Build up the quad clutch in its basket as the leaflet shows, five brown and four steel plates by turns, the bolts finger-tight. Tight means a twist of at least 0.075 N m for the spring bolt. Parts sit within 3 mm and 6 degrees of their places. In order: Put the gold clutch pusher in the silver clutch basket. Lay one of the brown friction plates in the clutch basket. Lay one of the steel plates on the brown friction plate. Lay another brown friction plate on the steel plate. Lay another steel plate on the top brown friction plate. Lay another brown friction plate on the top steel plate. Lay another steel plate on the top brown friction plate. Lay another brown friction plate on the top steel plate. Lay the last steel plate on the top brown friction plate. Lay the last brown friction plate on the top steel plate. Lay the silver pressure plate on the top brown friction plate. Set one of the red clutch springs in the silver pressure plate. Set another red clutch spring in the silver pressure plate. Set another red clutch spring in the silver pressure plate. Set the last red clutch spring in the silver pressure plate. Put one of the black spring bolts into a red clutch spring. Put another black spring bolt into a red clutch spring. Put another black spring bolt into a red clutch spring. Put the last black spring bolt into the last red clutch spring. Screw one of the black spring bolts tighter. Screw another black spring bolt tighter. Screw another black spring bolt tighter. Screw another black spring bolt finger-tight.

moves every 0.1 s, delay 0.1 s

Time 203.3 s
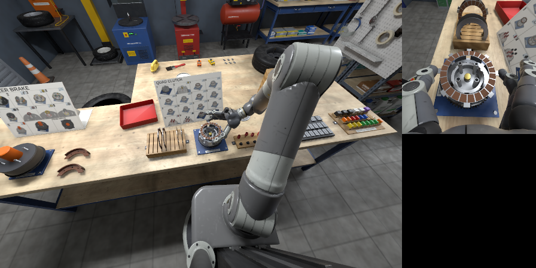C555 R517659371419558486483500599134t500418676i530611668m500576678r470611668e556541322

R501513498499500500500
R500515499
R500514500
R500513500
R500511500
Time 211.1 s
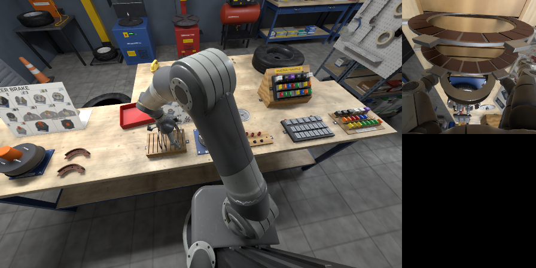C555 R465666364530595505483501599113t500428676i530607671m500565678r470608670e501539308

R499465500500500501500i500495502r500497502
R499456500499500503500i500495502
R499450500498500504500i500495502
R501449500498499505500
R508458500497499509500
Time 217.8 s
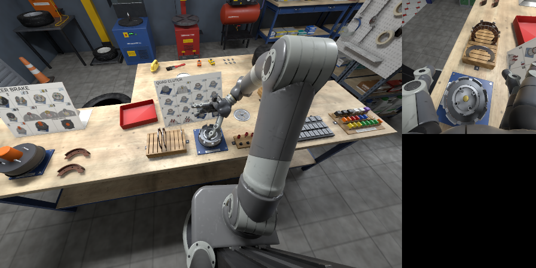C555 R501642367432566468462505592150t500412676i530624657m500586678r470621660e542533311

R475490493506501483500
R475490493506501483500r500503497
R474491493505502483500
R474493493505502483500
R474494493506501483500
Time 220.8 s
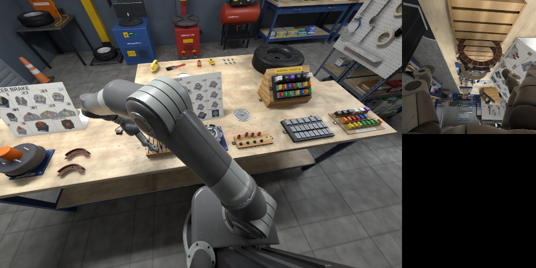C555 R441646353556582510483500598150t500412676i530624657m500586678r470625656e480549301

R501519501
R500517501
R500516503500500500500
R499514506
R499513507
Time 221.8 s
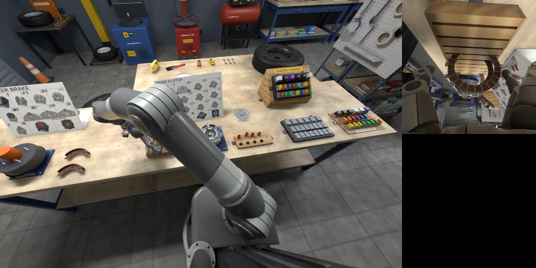C555 R440660360557582509484500599150t500412676i530624657m500585678r470625656e475558307

R500511500
hold
Rm500501499
hold
hold
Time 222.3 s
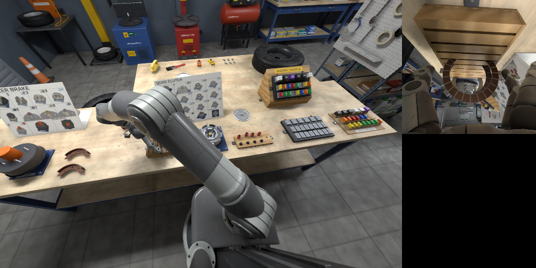C555 R440664360557582509484500599150t500412676i530624657m500585678r470625656e474559308

R500500503
R499501505t500505500m500495500
R499501504t500513500m500487500
R500500502m500487500
Rt500509500m500488500
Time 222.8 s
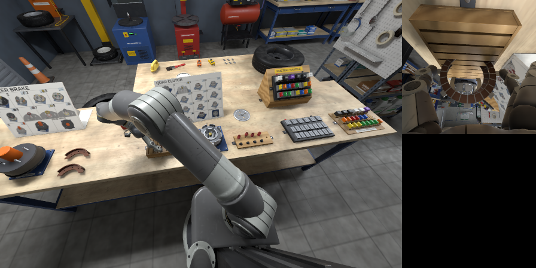C555 R440665362557582509484500599135t500420676i530624657m500578678r470625656e474560309

Rt500498501i500499500m500496502r500498502
Ri500497503m500495503r500493506
Ri500495504m500495502r500493506
Rt500505501i500492506m500494501r500493506
Rr500493505
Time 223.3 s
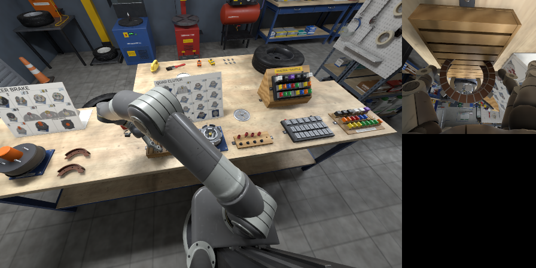C555 R440664362557582509484500599135t500417676i530620661m500575679r470619662e474560309

Ri500493505
Ri500495504
Rr500497502
hold
R500498500
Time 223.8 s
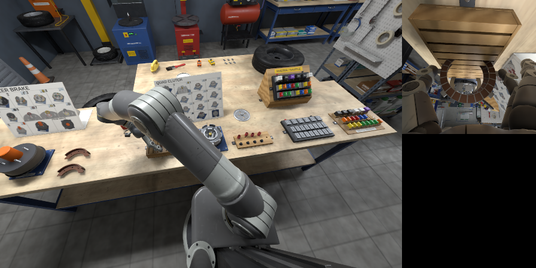C555 R440665362557582509484500599134t500419676i530611667m500576678r470611667e474560309

R500490500
R500479500
R500468499500500501500
R499459499500500502500
R499453500500500502500
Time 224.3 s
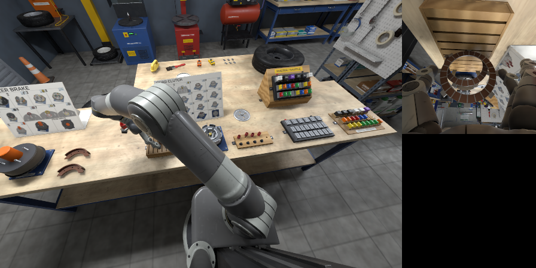C555 R439654362555583509483500599134t500419676i530611668m500576678r470611668e476557307

R501450500499500503500
R508453501498500507500
R517460502498500512500
R525472502497500515500
R529483502497500516500
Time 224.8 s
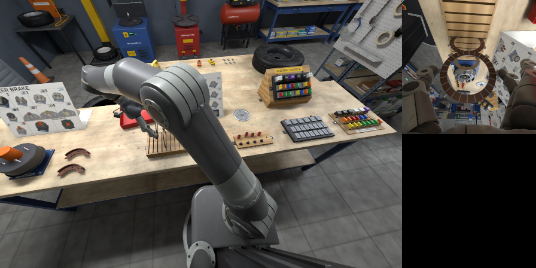C555 R444630362542590508483500599134t500419676i530611668m500576678r470611668e489543301

R530493503497500517500
R532498503497501518500
R533501503497501518500
R532502503497500518500
R532504503496500518500
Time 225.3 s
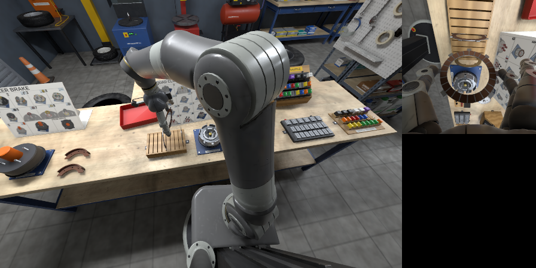C555 R462628364507600502483500598134t500419676i530611668m500576678r470611668e517527292

R533505504496501518500
R533505505497501518500
R533506504497500518500
R534508504497500518500
R534510504497500518500
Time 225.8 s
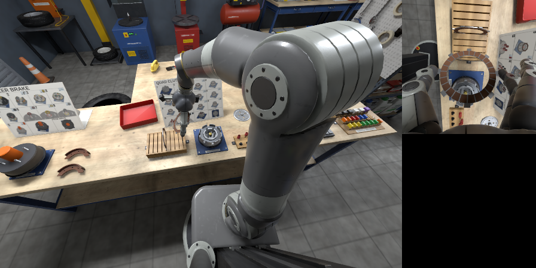C555 R477631366477597496483500599134t500419676i530611668m500576678r470611668e528523286

R534511504496500517500
R535512505496500517500
R535514505497500518500
R535515505497501518500
R536517505497501518500
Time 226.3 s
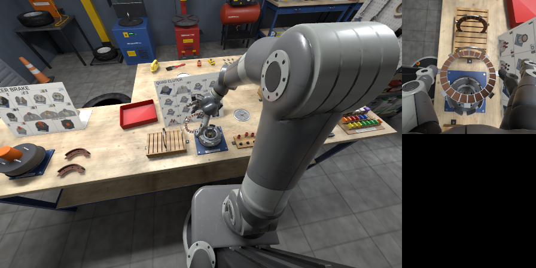C555 R497638368443582491483500599134t500419676i530611668m500576678r470611668e537525294

R536519506497500517500
R535521506496500517500
R533523505497500517500
R526527503498500513500
R517530502498500508500
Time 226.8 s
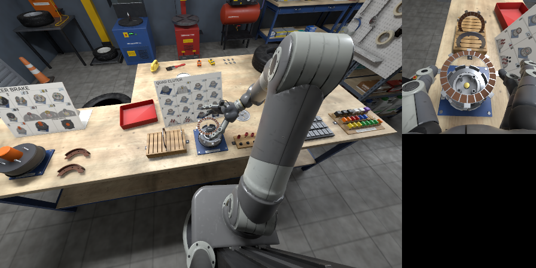C555 R514650371421560487483499599134t500419676i530611668m500576678r470611668e549536315

R507527501499500504500
R502521500
R500511499
hold
hold
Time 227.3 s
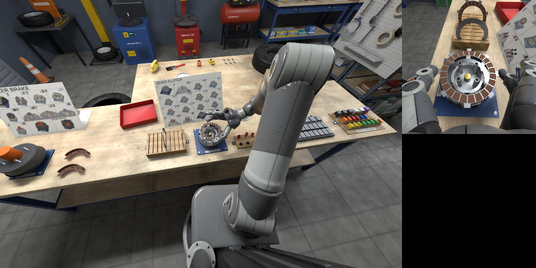C555 R517659371419557486483500599134t500419676i530611668m500576678r470611668e553542323

hold
R500506500499500499500
R499511499499500498500
R499513500
R500512500
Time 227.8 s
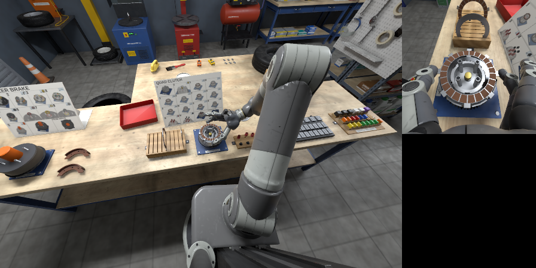C555 R516662371420558486483501599134t500419676i530611668m500576678r470611668e553542324

R501511500
R501509500
R500505500
hold
hold
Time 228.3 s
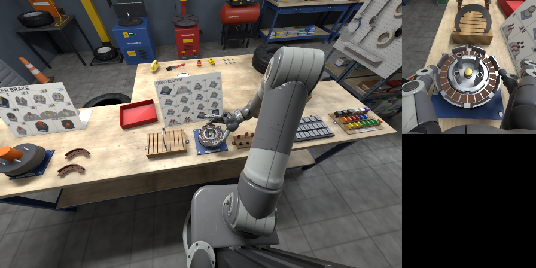C555 R516667371420559486483501599134t500419676i530611668m500576678r470611668e554545327

R500500500t500503501m500496501
Rt500501500m500499500
Rt500499500m500501500
Rt500498500m500502500
Rt500496500m500503500
Rt500496500m500504500
Ri500506495m500505500r500507495
Ri500510493m500504500r500510493
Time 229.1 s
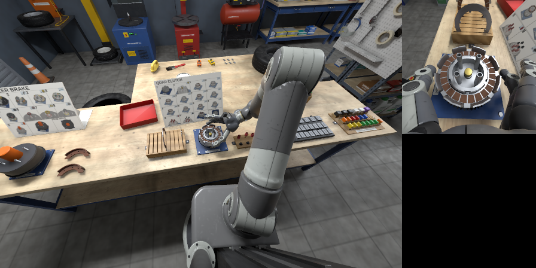C555 R516667371420559486483501599145t500414676i530612667m500582678r470612667e554545327

Ri500510492r500511492
Ri500507494r500507494
Ri500504496
Ri500503497r500503497
Rr500505496
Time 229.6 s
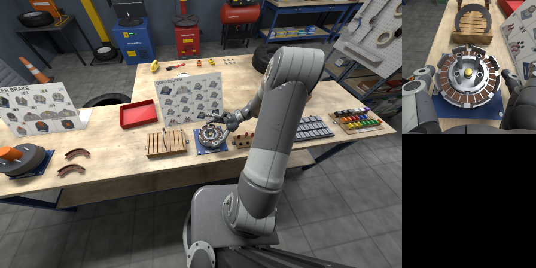C555 R516667371420559486483501599148t500413676i530623658m500584678r470621661e554545327

hold
Rr500503497
R500498500
R500488500
R499476499
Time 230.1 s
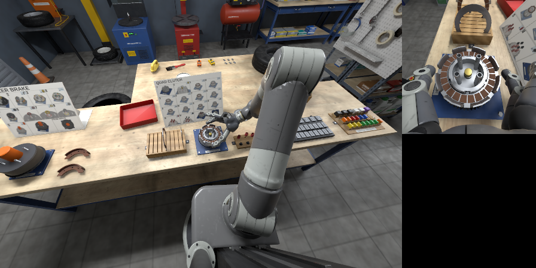C555 R516666371420559486483501599148t500413676i530624657m500584678r470625657e554545327

R495463499500500498500
R489456498501500495500t500505500m500495500
R478460496502499490500t500506500
R467469494502499485500m500495500
R462478494503500483500t500503500m500497500
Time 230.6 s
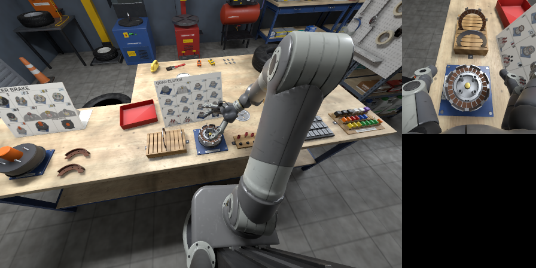C555 R509647370428568487483501599138t500418676i530624657m500580678r470625656e546533311

R461483495503500483500t500504502i500499502m500490502r500497502
R464487495503500482500t500501500i500501500m500499500r500500501
R467490495503499482500t500504501i500498502m500492501r500499501
R470492495503499482500t500500499i500499500m500504499r500502499
R473494496504500482500i500500499
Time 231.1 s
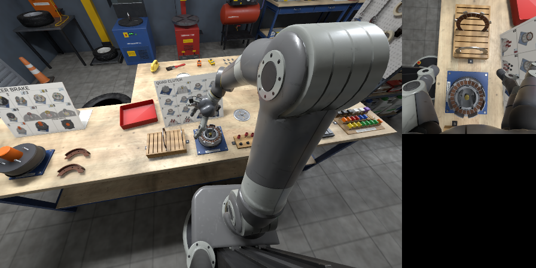C555 R491639367455589491483501599127t500422677i530623659m500572679r470624657e535524292

R477496497504500482500i500503497
R480499497503500482500i500503497
R483501498503500482500
R485503499504499482500i500503497
R488505499504499482500i500503497
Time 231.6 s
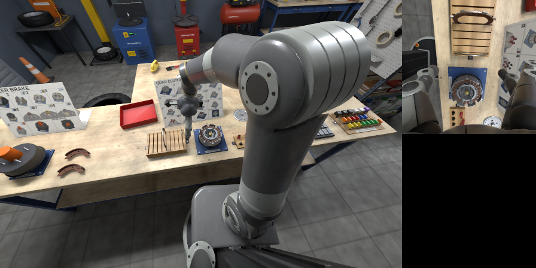C555 R479639365490600498483501599133t500421676i530618663m500577678r470625657e526524289

R490506499504500482500i500503497
R490508499503500481500i500503497
R489511499503500482500
R488520498503500484500i500505496
R488528498502500487500i500506495
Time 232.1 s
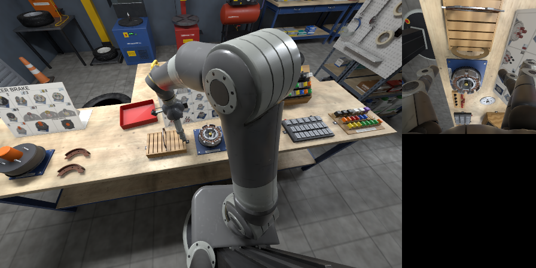C555 R474645365523597504484500599133t500421676i530616665m500577678r470625657e513529296

R491528498501499492500
R494522499i500505496
R498512499i500505496
Ri500505496
Ri500503497
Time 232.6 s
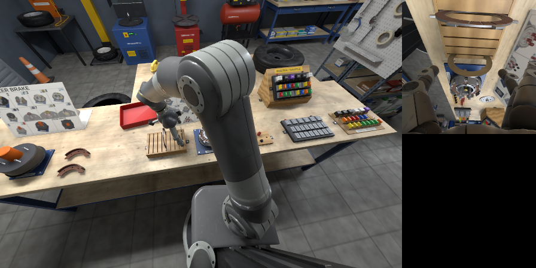C555 R471654364530595505483500599133t500421676i530622659m500577678r470625657e506533301

hold
R501501500
R501509501i500501499
R502517502500501500500
R502521503
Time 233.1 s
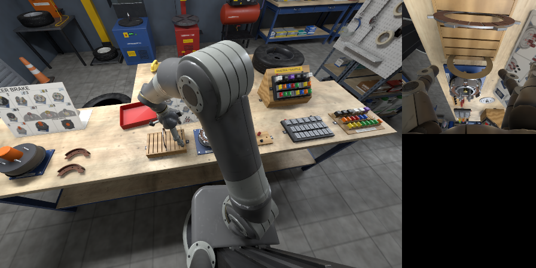C555 R471657365530595505483500599133t500421676i530624657m500577678r470625657e506534301

R501520503
R501518502
R501514501
R501508500
hold
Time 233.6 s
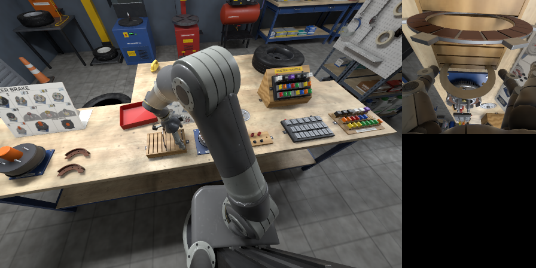C555 R472667366530595505484500599133t500421676i530624657m500577678r470625657e502538306

R500499499
Rt500504500m500496500
Rt500512500m500488500
Rm500488500
Rt500509500m500488500
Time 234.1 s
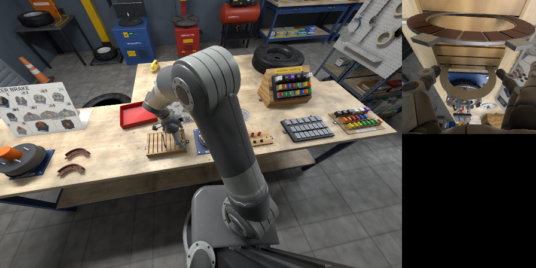C555 R472667366530595505484500599116t500429676i530624657m500568678r470625657e502537306

Rt500495500m500499500
Rt500497501i500498502m500495501r500498501
Rt500501501i500493506m500492501r500494505
R500500500i500493506m500492501r500493506
Rt500507500i500492506m500490500r500492506
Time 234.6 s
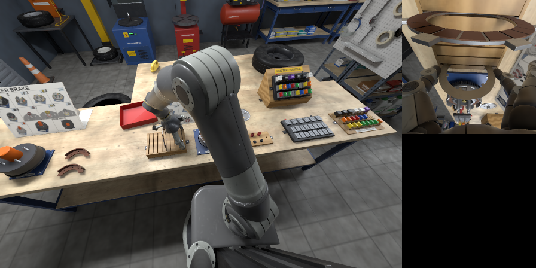C555 R472667366530595505484500599115t500426676i530621661m500564678r470621660e502537306

Ri500492506r500492506
Ri500492506r500492506
Ri500492505r500492505
Ri500492505r500492505
R500498500t500506501i500493504r500492505
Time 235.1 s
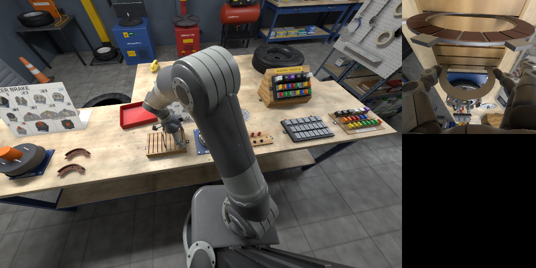C555 R472667366530595505484500599113t500427676i530608669m500564678r470609669e502538306

R500489500i500493504m500490500r500492505
R500477500
R500465500499500501500i500495502
R499456500499500503500
R499450500499500504500
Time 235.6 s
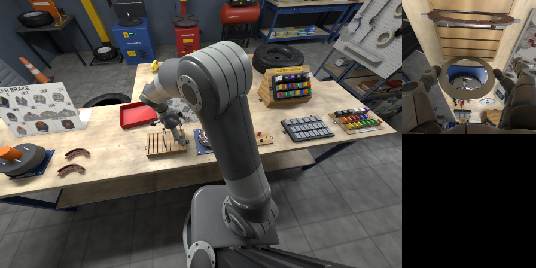C555 R471652366527596505483500599113t500427676i530598674m500564678r470600674e508533300

R500449500498499505500
R506458501496498509500
R513469502495498514500
R519482503494498517500
R521492503494498518500
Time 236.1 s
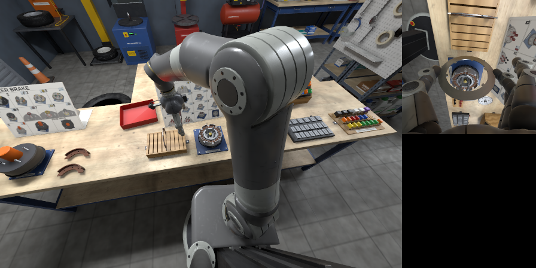C555 R474633366510600500480502598113t500427676i530598674m500563678r470600675e519527292

R521498503494498518500
R521499503494498518500
R521499503494498518500
R521499503494498518500
R521500503494498518500
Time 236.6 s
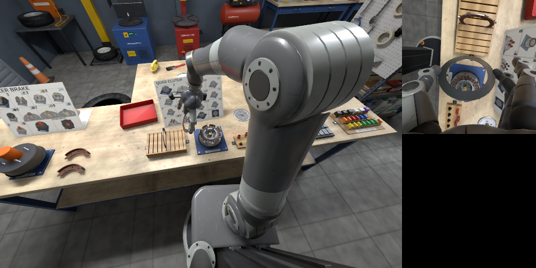C555 R486631367473596487473505596113t500427676i530598674m500563678r470600675e531524290

R521502503494498518500
R522504503494498518500
R522506503494498518500
R522507503494498518500
R521509504494498518500
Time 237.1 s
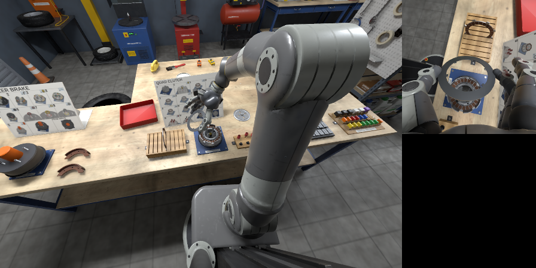C555 R496633368447581477468505595113t500427676i530598674m500563678r470600675e536526297

R521512504494498518500e514516535
R522514503494498518500e517520537
R522515503494498518500
R523516504494498518500
R522519504494498518500
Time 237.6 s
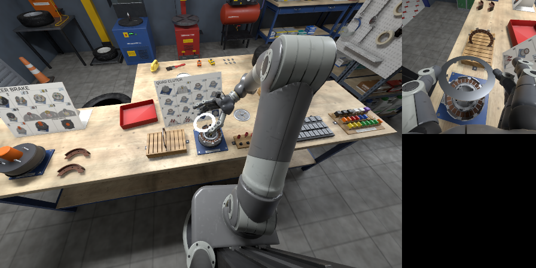C555 R507639370424556467462503593113t500427676i530598674m500563678r470600675e545536316

R521522503494497517500
R517527502495498515500
R513531502497499511500
R507529501498499506500
R502523500499500502500
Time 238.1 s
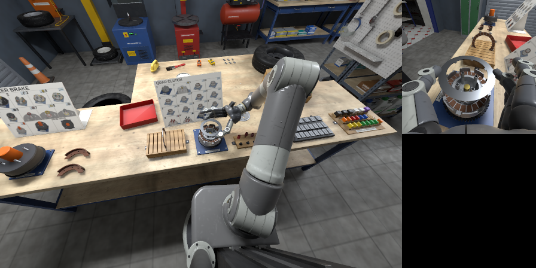C555 R516654372413530460458500591113t500427676i530598674m500563678r470600675e563558337

R500513499
hold
hold
hold
R499504500500500499500
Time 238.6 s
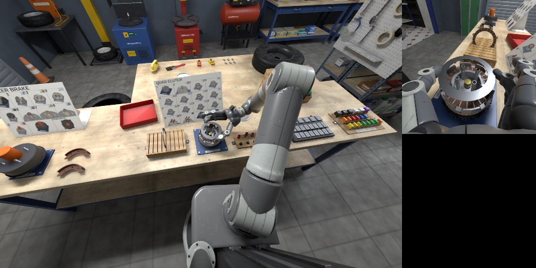C555 R517657371413530460458500591113t500427676i530598674m500563678r470600675e564560338

R499508500
R498509501501501499500
R499507501501501498500
hold
R500501500
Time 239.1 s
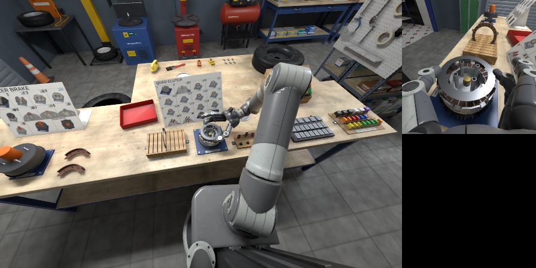C555 R516661372414532461459501591113t500427676i530598674m500563678r470600675e563561339

R500500500
hold
hold
hold
R500500499
hold
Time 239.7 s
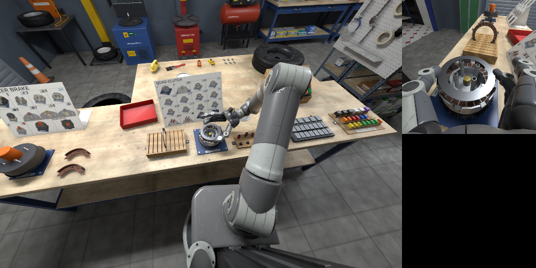C555 R516661372414532461459501591113t500427676i530598674m500563678r470600675e563561339

Rt500505501i500499500m500494500
Rt500502500i500499500m500498500
Rt500499500i500501500m500501500
Rt500498500i500501500m500502500
Rt500496500m500503500
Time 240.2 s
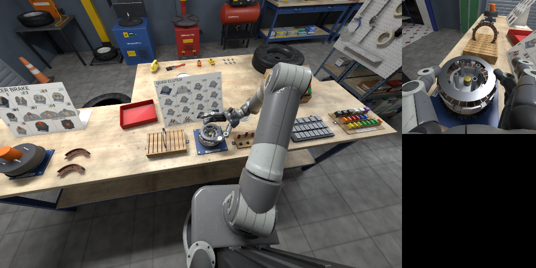C555 R516661371414532461459501591116t500426676i530598674m500565678r470600675e563561339

Rt500495501i500504498m500506500r500505497
Rt500495500i500515492m500510500r500514491
Rt500498500i500516490r500516490
Rt500501500i500516489r500516489
Ri500512490r500512491
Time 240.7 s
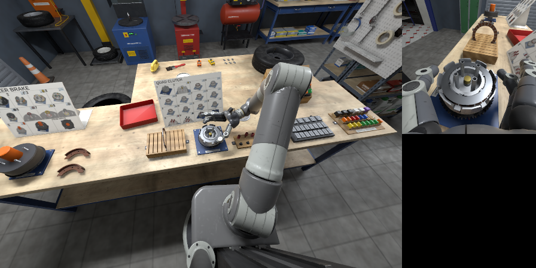C555 R516661371414532461459501591131t500421676i530612667m500575678r470614666e563561339

Ri500509493r500508493
Ri500506495
Rr500502498
Rt500503500m500495500
R500499500500503495500t500511500m500488500
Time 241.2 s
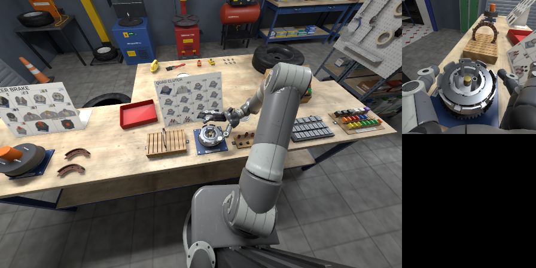C555 R516661371414532461459501591130t500422676i530624657m500575678r470621660e563561339

R500497499500506489500t500511500m500488500e480478488
R499496497500508486500t500509500m500488500
R498497498499508484500t500506500m500487500
R500497499499509484500t500505500m500496501
R500497498500509484500t500507499m500499500
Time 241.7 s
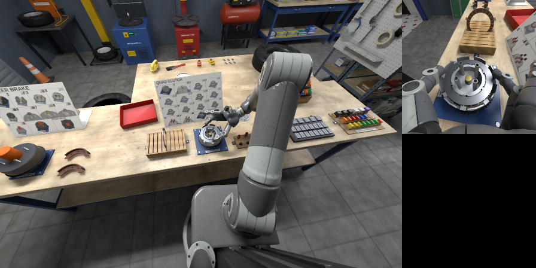C555 R515660371419551471472509596104t500434676i530624657m500561678r470622660e553550332

R500497497500509483500t500509500
R500498498499509483500t500509500m500499500
R499497498499509484500t500508500m500499500
R499496498499508484500t500498500i500499501m500494501
R498496498499508483500t500499500i500496503m500489500r500501499
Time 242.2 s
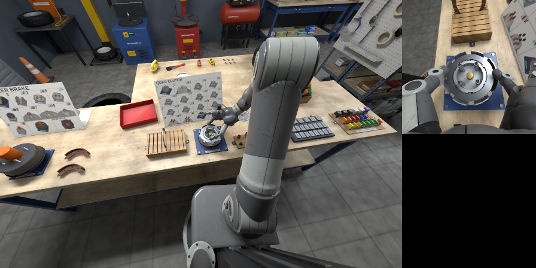C555 R516659371434573484493515599095t500444676i530624657m500563678r470622660e541537319

R498497499499508483500t500501500i500494505m500488500r500499501
R498497499500508484500t500505500i500493505m500489500r500498501
R498497499500508484500t500509500i500495504m500489500r500499501
R498497498500509484500t500501500i500506495m500499500r500505495
R497497499500509484500t500501500i500507495m500503500
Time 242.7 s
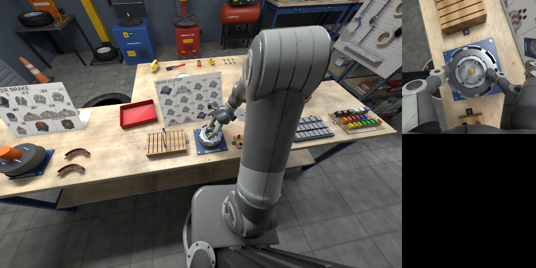C555 R515658370457590492514516598075t500448676i530617663m500546678r470620661e533530305

R497498499499508484500i500506495r500503497
R498498499499508483500r500503497
R497498499500508483500r500503497
R497497499500508484500
R498498499499507486500i500503497r500503497
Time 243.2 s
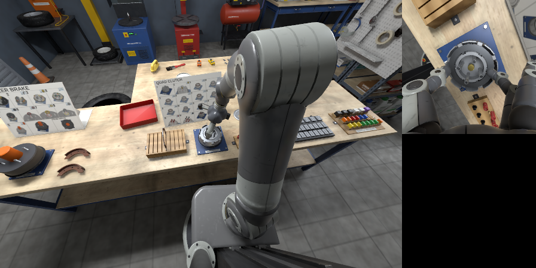C555 R514657370487599496536508593080t500447676i530620661m500550678r470619662e525526295

R499499500500506489500i500503497r500503497
R499500500500503493500r500503497
R500501500i500503497r500507494
R500506500i500503497
R500511500i500506494r500508493
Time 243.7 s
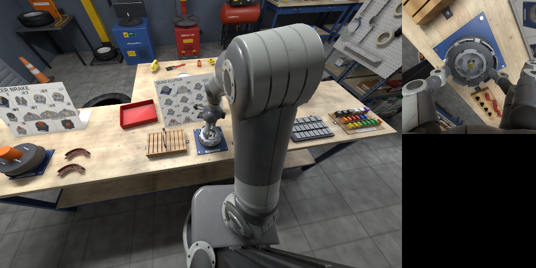C555 R514657370498600496542504591080t500447676i530618663m500550678r470620661e522527294

R500510500r500503497
R500507500
hold
R500501499
hold
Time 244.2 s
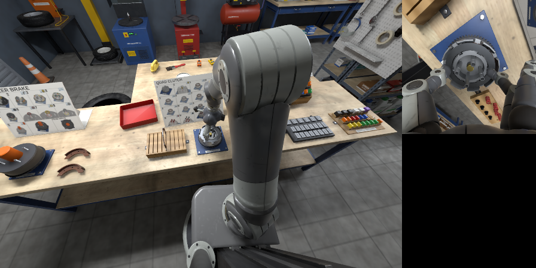C555 R514661370498600496542504591080t500447676i530619662m500550678r470625657e521528297

hold
R501501501
hold
R501501501
R501501502
R502501502
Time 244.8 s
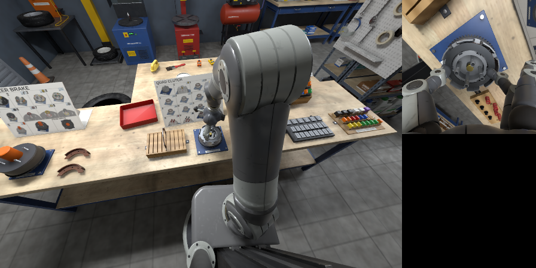C555 R514661370498600497542504591079t500447676i530619662m500549678r470625657e521528297

R502501502
hold
R500499501
R500495500
R500491500
